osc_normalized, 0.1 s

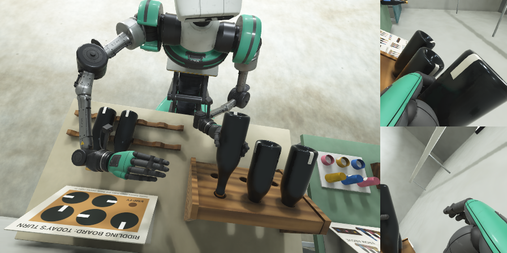R 647 -85 387, 9 93 -37, 7 36 93, 96, tips 15 -11 123, 21 104 125, 4 105 126, -13 105 122, -27 100 104. L 546 145 359, 76 -3 64, -6 -100 2, 80, tips 10 -2 124, 19 -100 126, 3 -94 125, -14 -96 121, -28 -96 107. Base. Camera 750 -36 950, -40 6 -92, -8 99 10

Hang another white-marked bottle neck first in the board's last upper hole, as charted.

[0.000, 0.000, 0.000, 0.000, 0.000, 0.000, -1.00, 0.000, 0.000, 0.000, 0.000, 0.000, 0.000, 0.000, 0.000, 0.000, 0.000, 0.000, 0.000, 0.000, 0.000, 0.000, 0.046, -0.003, -0.035, -0.005, -0.002, 0.002, -0.35, 0.000, 0.000, 0.000, 0.000, 0.000, 0.000, 0.000, 0.000, 0.000, 0.000, 0.000, 0.000, 0.000, 0.000, 0.000, 0.000, 0.000, 0.000]
